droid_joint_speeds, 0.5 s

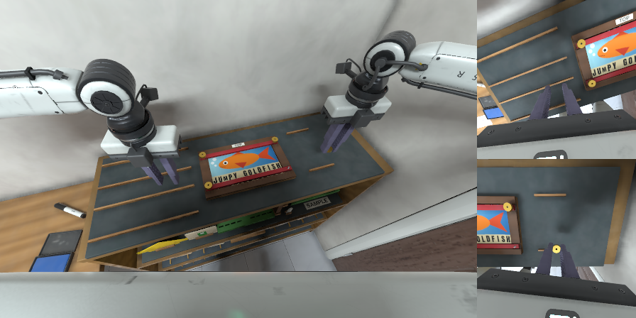R joints 96 51 -101 98 -87 84 -141, 479 -269 78, 0 0 -100, 13 -99 0, 19. L joints 96 49 -100 123 91 -84 77, 372 183 81, 0 0 -100, 7 -100 0, 30. Torso joints 320. Base. Head 0 54. Camera 143 0 487, 58 0 -81, 0 -100 0

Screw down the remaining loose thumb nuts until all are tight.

[-0.05, -0.35, 0.06, 0.13, -0.03, -0.01, 0.20, 1.00, -0.09, -0.46, 0.07, -0.15, -0.02, -0.01, 1.96, 0.77, 0.000, 0.000, 0.000, 0.000, 0.00, 0.00]
